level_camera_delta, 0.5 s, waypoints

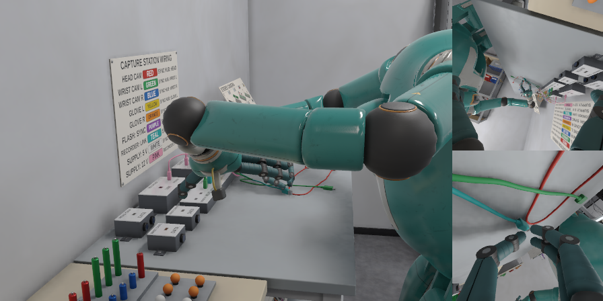R 163 443 1372, 42 67 -61, 90 -40 18, 6, tips 0 -11 145, 12 12 146, -12 12 146. L 7 281 863, 30 67 68, -95 25 17, 126, tips 0 101 126, 12 -102 129, -12 -102 128. Base. Camera 1275, -1 24 97, 100 3 0

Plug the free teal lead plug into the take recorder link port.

R500504500500500500494t500509498i500493499m500493499 L500499499t500501500i500500500m500500500 B500501500
